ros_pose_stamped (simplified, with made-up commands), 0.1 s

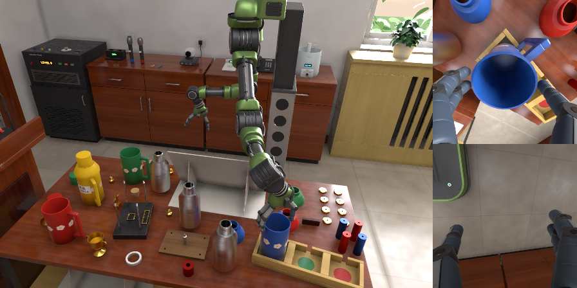R 392 -174 749, 21 3 -98, 97 14 22, 126, tips 0 -75 146, 12 74 147, -12 74 147. L -125 787 934, 1 0 -100, -86 -51 -1, 102, tips 0 60 145, 12 -59 147, -12 -59 147. Base. Camera -55 1630 1746, 15 -84 -52, -98 -18 1
right_pose: {position: {x: 0.3921, y: -0.1738, z: 0.7490}, orientation: {x: 0.651, y: 0.752, z: 0.081, w: 0.072}}
right_gripper: {position: 0.1261}
right_thumb: {thumb_x: 0.0000, thumb_y: -0.0749, thumb_z: 0.1456}
right_index: {index_x: 0.0115, index_y: 0.0737, index_z: 0.1467}
right_middle: {middle_x: -0.0115, middle_y: 0.0737, middle_z: 0.1467}
left_pose: {position: {x: -0.1248, y: 0.7872, z: 0.9341}, orientation: {x: -0.869, y: 0.495, z: -0.002, w: 0.003}}
left_gripper: {position: 0.1019}
left_thumb: {thumb_x: 0.0000, thumb_y: 0.0596, thumb_z: 0.1454}
left_index: {index_x: 0.0115, index_y: -0.0594, index_z: 0.1471}
left_middle: {middle_x: -0.0115, middle_y: -0.0594, middle_z: 0.1470}
base: {forward: 0.0000, left: 0.0000, turn_left: 0.000}

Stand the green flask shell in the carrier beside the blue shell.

right_pose: {position: {x: 0.3923, y: -0.1740, z: 0.7488}, orientation: {x: 0.651, y: 0.752, z: 0.081, w: 0.071}}
right_index: {index_x: 0.0115, index_y: 0.0736, index_z: 0.1468}
right_middle: {middle_x: -0.0115, middle_y: 0.0736, middle_z: 0.1468}
left_pose: {position: {x: -0.1083, y: 0.7828, z: 0.9856}, orientation: {x: -0.836, y: 0.549, z: -0.002, w: 0.002}}
left_gripper: {position: 0.1179}
left_thumb: {thumb_x: 0.0000, thumb_y: 0.0683, thumb_z: 0.1453}
left_index: {index_x: 0.0115, index_y: -0.0670, index_z: 0.1469}
left_middle: {middle_x: -0.0115, middle_y: -0.0670, middle_z: 0.1469}
base: {forward: -0.0001, left: -0.0001, turn_left: 0.000}
